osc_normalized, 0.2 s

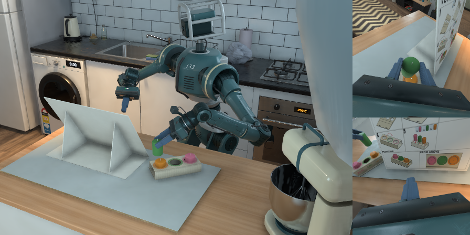R 454 -7 148, 52 63 -57, 77 -64 -1, 0. L 484 388 166, 73 -35 -58, -44 -90 -1, 43. Base. Camera 1100 1521 869, -48 -77 -42, -85 52 1

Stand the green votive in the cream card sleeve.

[0.000, 0.000, 0.000, 0.000, 0.000, 0.000, 1.00, -0.270, 0.001, -0.085, 0.000, -0.008, -0.105, 0.40, 0.000, 0.000, 0.000]
